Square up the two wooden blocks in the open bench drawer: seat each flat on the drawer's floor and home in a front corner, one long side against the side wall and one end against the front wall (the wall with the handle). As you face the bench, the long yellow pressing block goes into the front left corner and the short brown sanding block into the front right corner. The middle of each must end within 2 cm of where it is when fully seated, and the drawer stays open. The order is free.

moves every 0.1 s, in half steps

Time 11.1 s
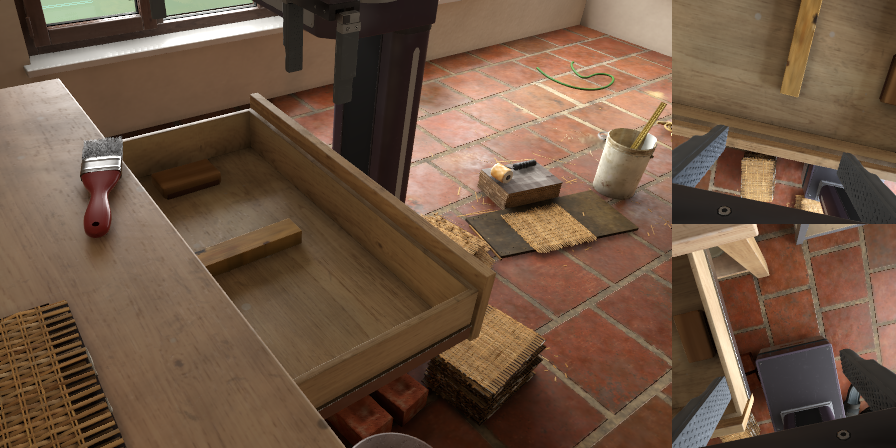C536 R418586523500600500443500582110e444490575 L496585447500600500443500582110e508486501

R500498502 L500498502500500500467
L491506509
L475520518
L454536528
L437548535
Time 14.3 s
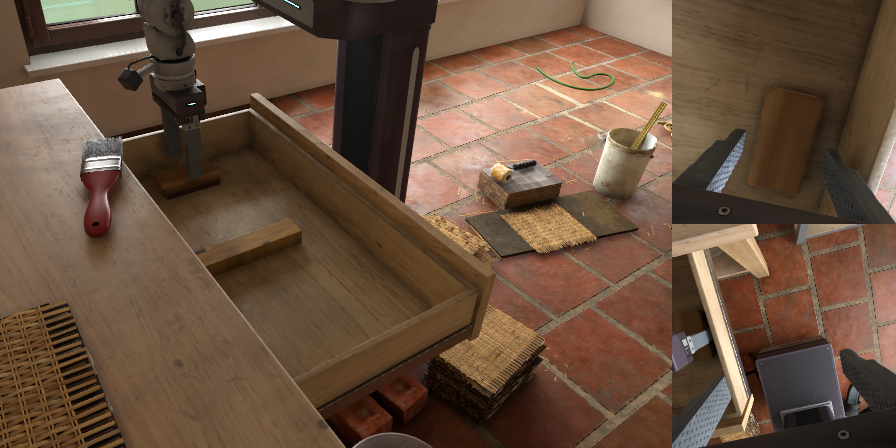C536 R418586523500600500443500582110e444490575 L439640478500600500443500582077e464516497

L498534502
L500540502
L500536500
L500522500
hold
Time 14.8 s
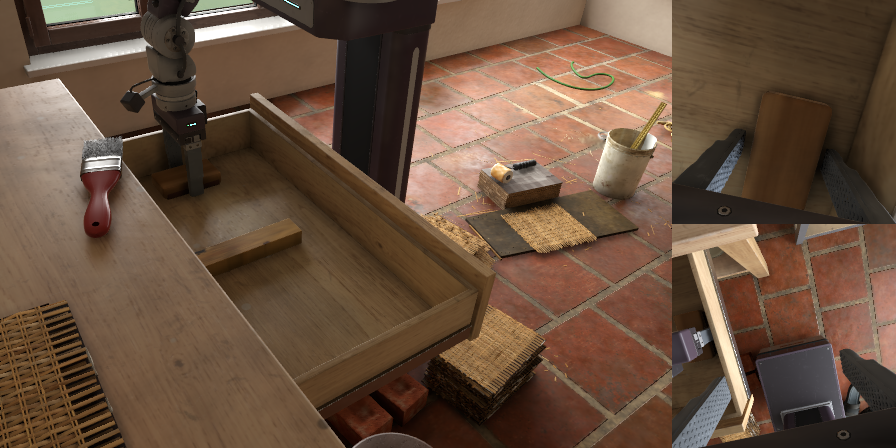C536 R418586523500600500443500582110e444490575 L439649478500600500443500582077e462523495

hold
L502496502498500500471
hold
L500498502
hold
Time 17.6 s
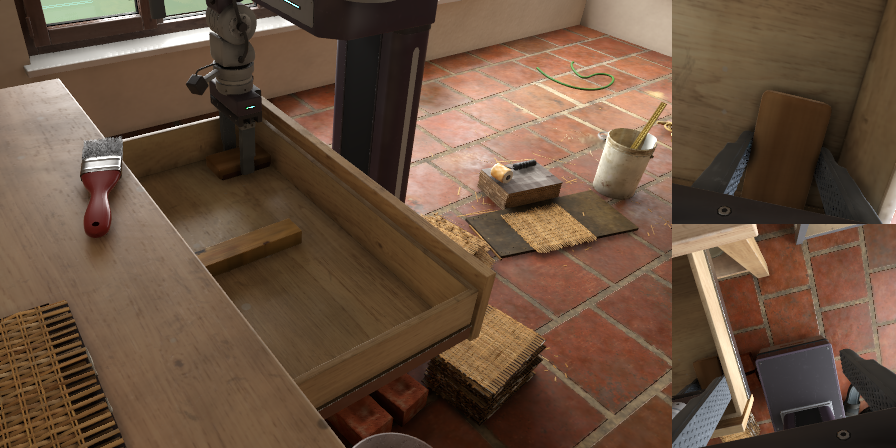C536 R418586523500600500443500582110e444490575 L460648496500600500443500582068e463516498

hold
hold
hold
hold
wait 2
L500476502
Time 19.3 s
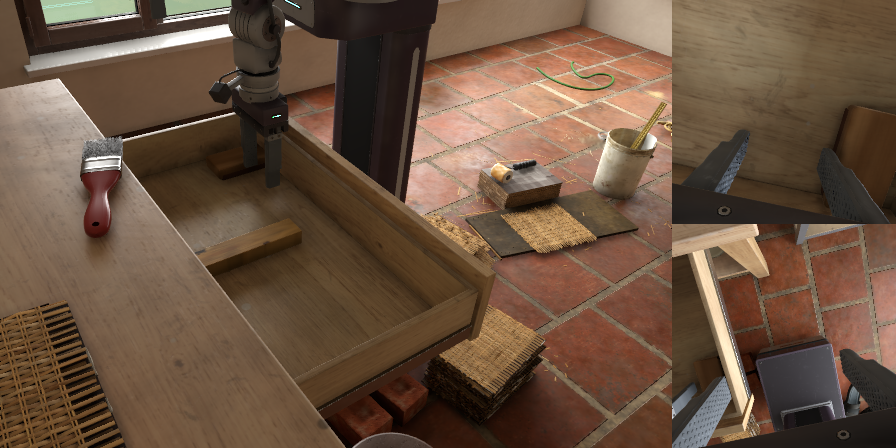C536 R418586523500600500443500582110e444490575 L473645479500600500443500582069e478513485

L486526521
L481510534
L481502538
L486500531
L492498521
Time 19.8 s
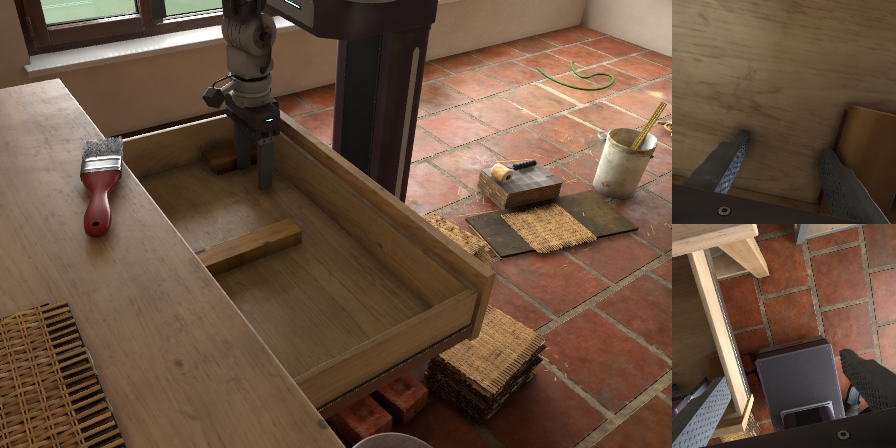C536 R418586523500600500443500582110e444490575 L468649485500600500443500582069e471517489

L495498510
hold
hold
hold
L508484493
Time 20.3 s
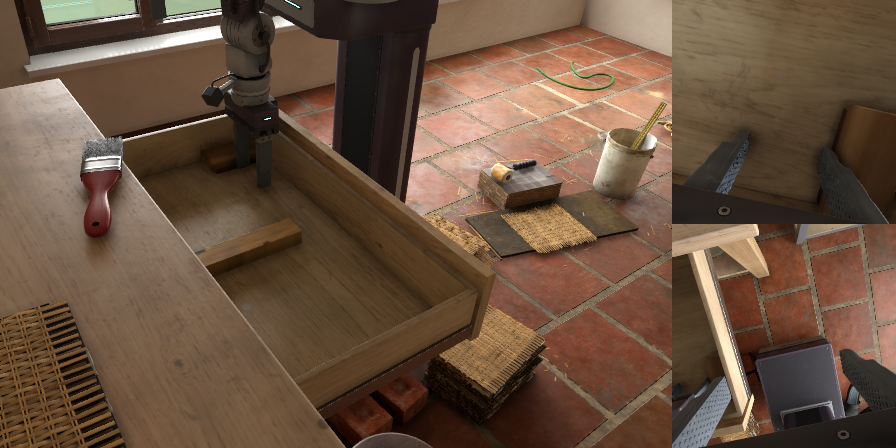C536 R418586523500600500443500582110e444490575 L468649486500600500443500582068e470517489

L515466483500500500489
L518448475
L517440467
L516452445
L514470423
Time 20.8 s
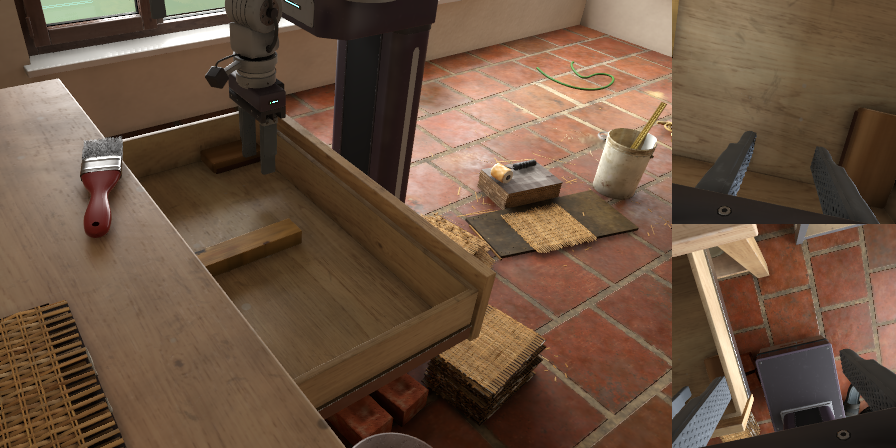C536 R418586523500600500443500582110e444490575 L472637478500600500443500582057e480507489

R500500502 L513482407
L514488401
L514492399
L514496401
L514504403
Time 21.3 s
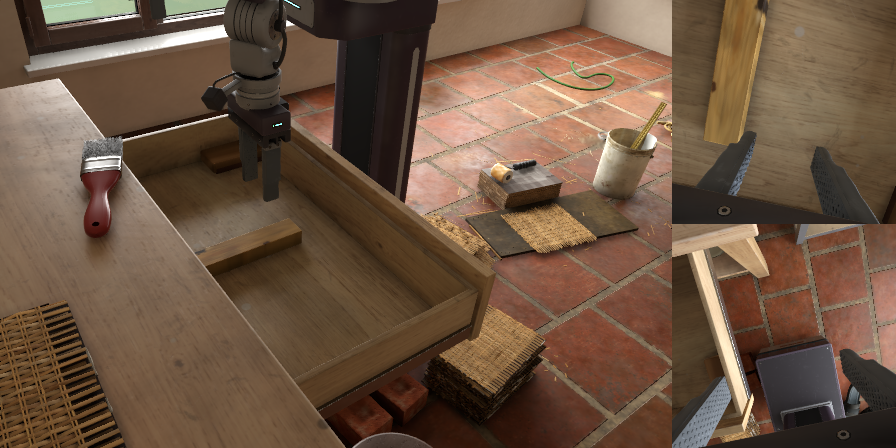C536 R418586523500600500443500582110e444490575 L475634452500600501443499582057e489511480

L513514409498498500500
L510520429
L508522449
L504514476
hold
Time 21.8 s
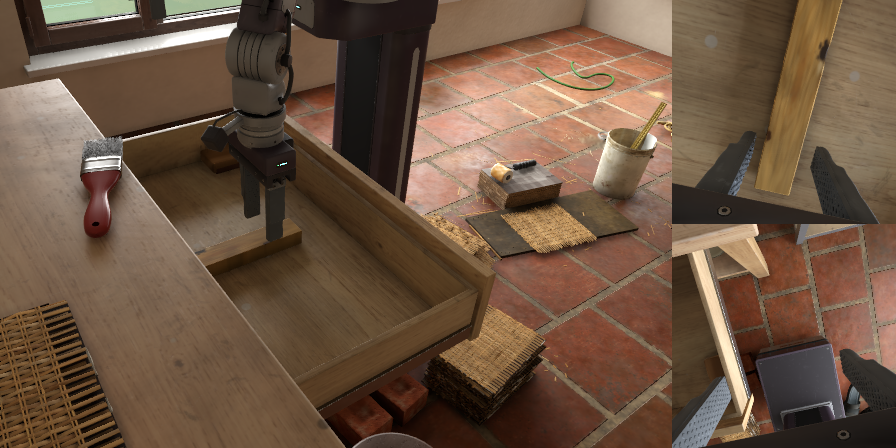C536 R418586523500600500443500582110e444490575 L478639435500600501442499581057e492522473

L498498502
hold
L500498502
L496502498496500504500
L487510493493500511500
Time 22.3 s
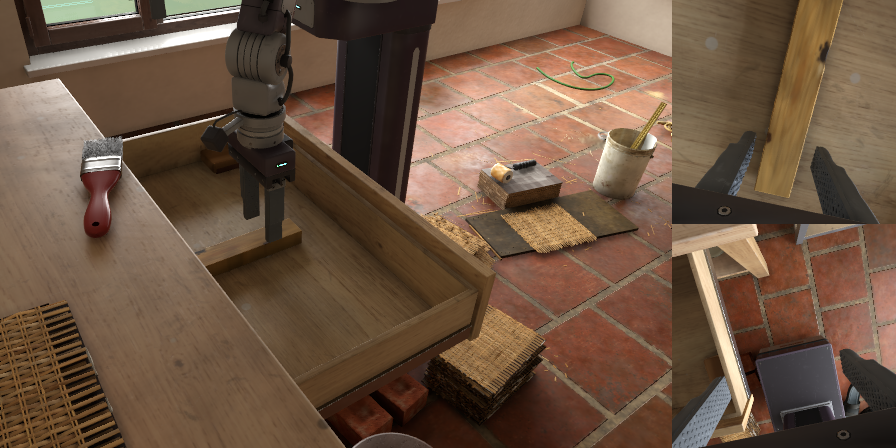C536 R418586523500600500443500582110e444490575 L477639434499600499442500581057e492522473

L479520490487500517500
L473528486484500523500
L473530484484500523500
L481526485485500519500
L491518489489500513500
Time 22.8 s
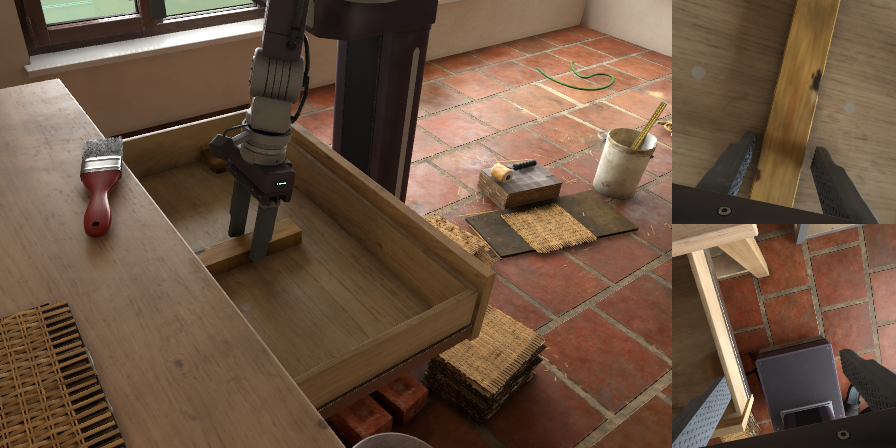C536 R418586523500600500443500582110e444490575 L471647430481597488442499582057e494525470

hold
hold
hold
L500496502498500500471
hold
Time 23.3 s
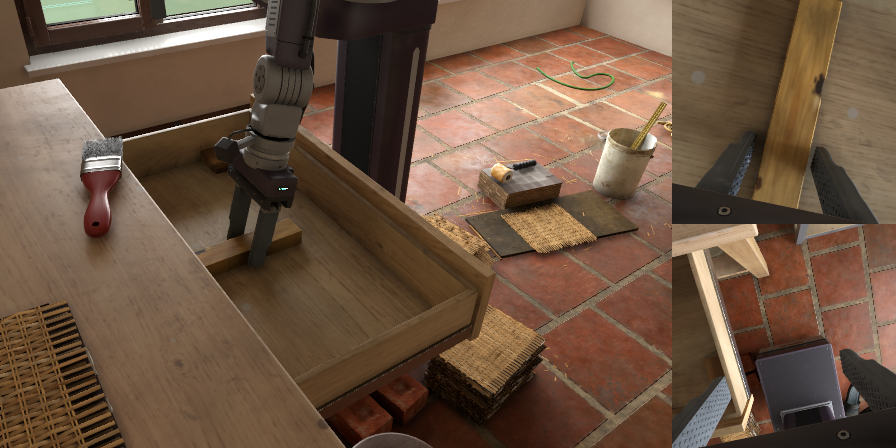C536 R418586523500600500443500582110e444490575 L471648430479597485442500581057e495526470

L500498502
hold
hold
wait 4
L502480502
L508464497
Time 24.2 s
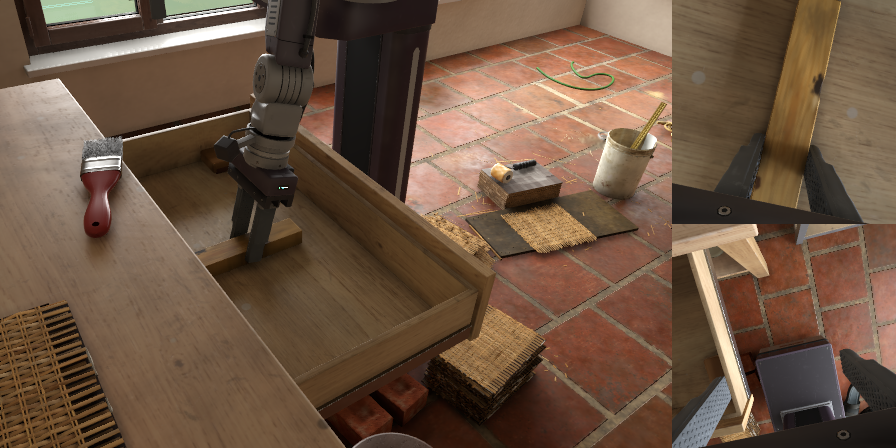C536 R418586523500600500443500582110e444490575 L471646430479597485442500582040e495525470

L525464484
L546474470
L565486457
L576494446
L582496441
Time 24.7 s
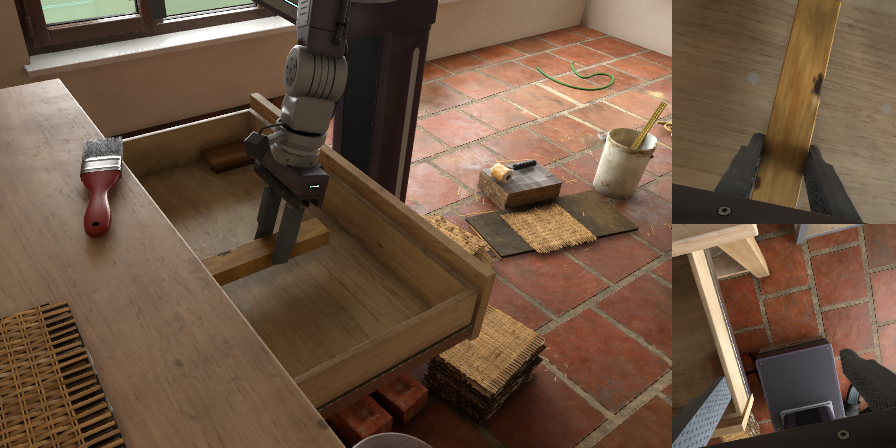C536 R418586523500600500443500582110e444490575 L484641420479597485442500582040e505524468

L584496441
L584496443
L582496443498500500500
L578502446
L572510450
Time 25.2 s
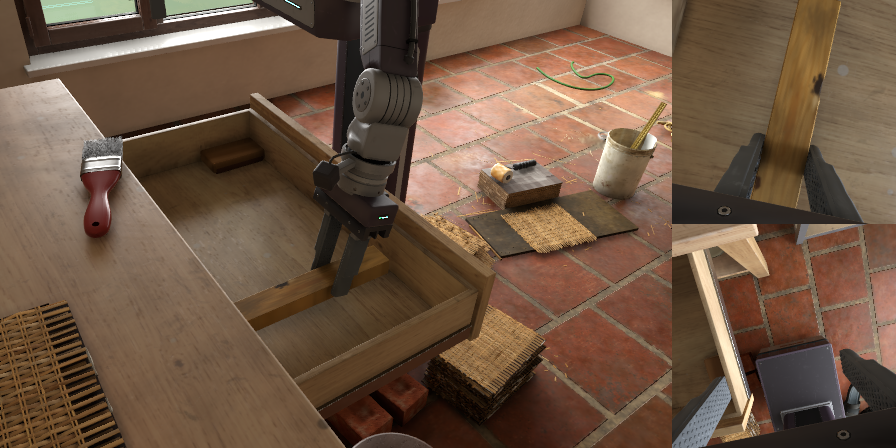C536 R418586523500600500443500582110e444490575 L505642405478597486443499582040e518535464

L555518462
L538520473
L519512484
L506502496
hold
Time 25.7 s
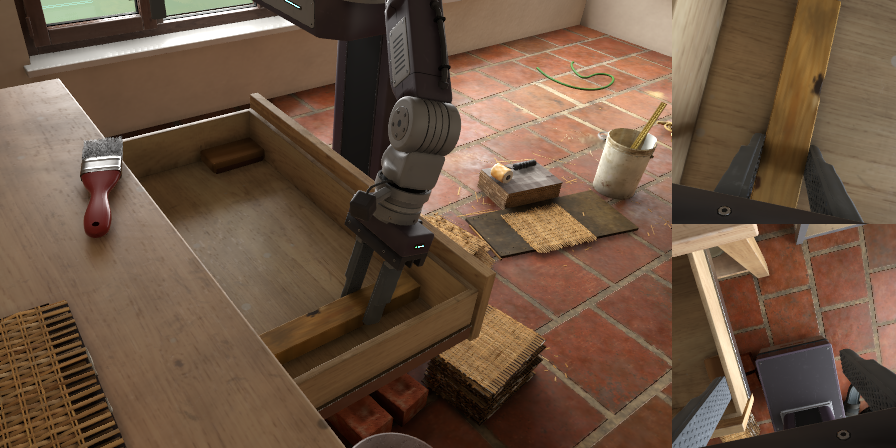C536 R418586523500600500443500582110e444490575 L514646398479597485442500582040e523547463

hold
hold
hold
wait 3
L505500508
L509504511
